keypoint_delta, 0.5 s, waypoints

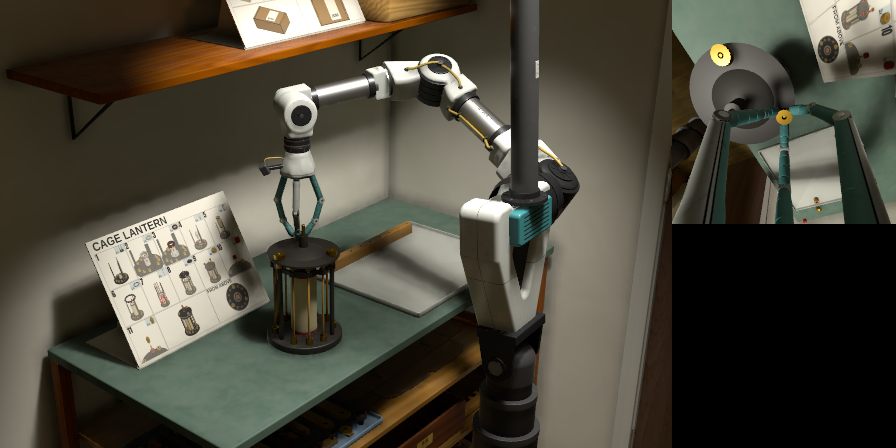R -88 871 2036, 0 100 0, 5 0 100, 18, tips 0 -15 199, 14 7 199, -13 9 199. Base. Camera 1108, 0 38 92, 100 0 0

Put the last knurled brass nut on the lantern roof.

R502500501478500533520500466t499512496i479493493m520487491 B500500500
